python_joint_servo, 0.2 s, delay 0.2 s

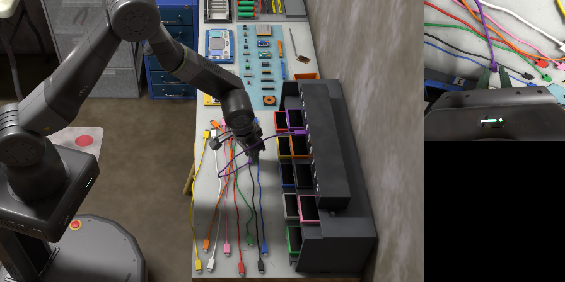R joints -34 53 81 7 32 -24, 578 283 36, 17 19 -97, -78 62 -2, 22. Torso joints 485. Camera 757 -610 1158, -21 62 -76, 95 32 0
arm.servo_j([-0.586, 0.924, 1.416, 0.118, 0.553, -0.410])
arm.gripper.move(0.022)
torso.move(0.485)

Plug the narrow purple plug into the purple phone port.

arm.servo_j([-0.579, 0.960, 1.389, 0.138, 0.580, -0.448])
